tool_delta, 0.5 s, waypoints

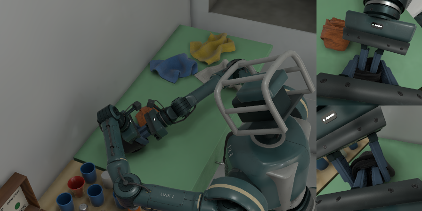R -198 1333 1243, -85 46 -26, -28 3 96, 13. L -171 1325 1251, 45 84 31, 36 14 -92, 52. Base. Camera 2174, -6 68 73, 100 8 0

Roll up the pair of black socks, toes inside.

R500500483500500500501 L500500500500500500499 B500500500
